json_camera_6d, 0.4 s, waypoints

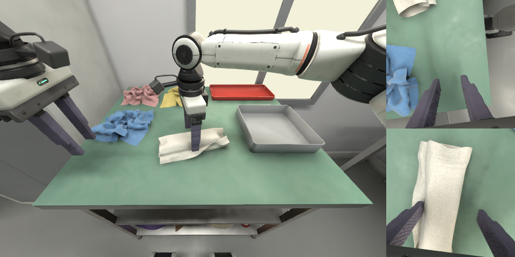R -6 24 449, 0 73 68, -23 -67 71, 100. L -270 34 314, 0 73 68, 0 68 -73, 38. Base. Head 0 43. Camera 356, 0 -73 -68
{"right": {"position": [-0.006, 0.024, 0.449], "rotation": [-0.973, 0.158, -0.165, -0.229, -0.666, 0.710], "gripper": 0.100}, "left": {"position": [-0.270, 0.034, 0.314], "rotation": [1.000, 0.001, -0.003, -0.002, 0.684, -0.729], "gripper": 0.038}, "base": [0.000, 0.000, 0.000], "head": [0.000, 0.749]}

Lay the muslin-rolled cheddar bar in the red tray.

{"right": {"position": [-0.002, 0.047, 0.444], "rotation": [-0.974, 0.157, -0.165, -0.228, -0.666, 0.710], "gripper": 0.100}, "left": {"position": [-0.270, 0.034, 0.314], "rotation": [1.000, -0.001, -0.004, -0.002, 0.685, -0.728], "gripper": 0.038}, "base": [0.000, 0.000, 0.000], "head": [0.000, 0.749]}
